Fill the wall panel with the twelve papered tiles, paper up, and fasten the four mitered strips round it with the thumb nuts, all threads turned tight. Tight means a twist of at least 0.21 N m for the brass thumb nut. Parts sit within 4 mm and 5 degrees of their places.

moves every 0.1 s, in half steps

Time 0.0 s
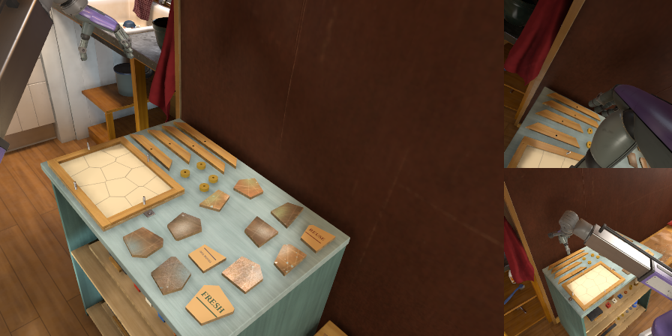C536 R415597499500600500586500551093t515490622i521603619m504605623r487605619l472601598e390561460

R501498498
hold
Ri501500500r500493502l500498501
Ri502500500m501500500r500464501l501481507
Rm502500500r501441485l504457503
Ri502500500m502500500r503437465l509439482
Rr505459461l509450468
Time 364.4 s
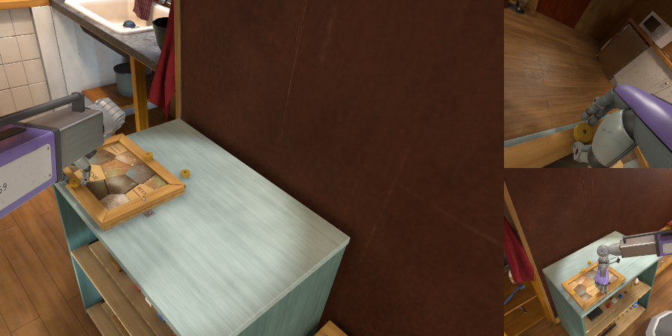C536 R402666446501600501400501494034t515523622i524571623m507572623r492532579l482532570e426609423

R501496498497368501500
R501498498497366501500
R501498498497368501500
R500496500496368498500
R500496500496376498500
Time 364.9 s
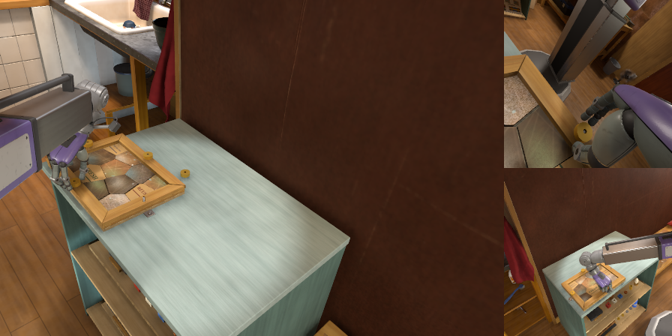C536 R402666446500600501463501407034t515523622i524571623m507572623r492532579l482532570e412609446

R500496500496420498500
R501496498498464499500
hold
hold
hold
R499498497500502500500t500504500i500497500m500496500
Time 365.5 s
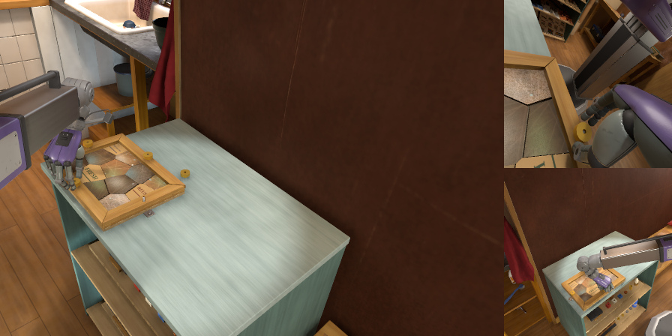C536 R402666446500600500487500401034t515523622i524571623m507572623r492532579l482532570e403609449

Rt500506500i500495500m500494500
R501498498500504500500i500495500
Rt500505500i500495500m500494500
Rt500500499i500495500m500494500
R501500498500510500500t500502500i500497500m500499500
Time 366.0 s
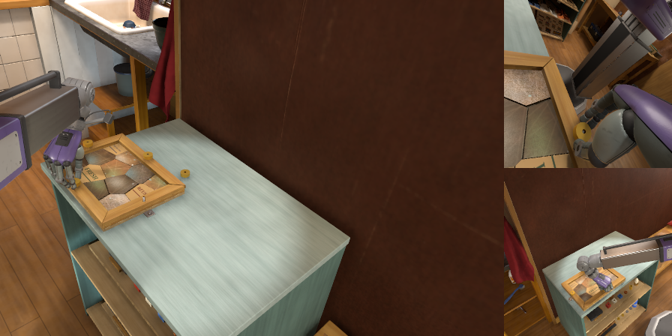C536 R402665446500600500485500401024t515527623i524566623m507565624r492532579l482532570e404609449

R500500500500552500500t501507498m499497498r500499498
R500500500500596500500t501512497i499497499m499496498r500499496l501499497
R500498500500624500500t502514495i499494498m499494497l501499496
R501498498502632501500t503513496m500495498r500499496l502499496
R501496498502632501500t504513496i499492498m500495498r500499496l502499496
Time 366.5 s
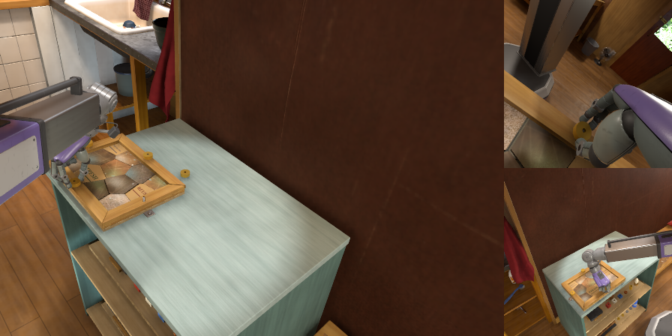C536 R402666446501600500421501438020t513529622i524565623m506563622r492531575l483531567e419609441

R499496497502634501500r500499496l501500496
R499496497501634503500i499493499r500499496l501499496
R499496497502632501500r500499496l501499496
R499496497502632501500m500496499r500499496l501500496
R499496497504632500500
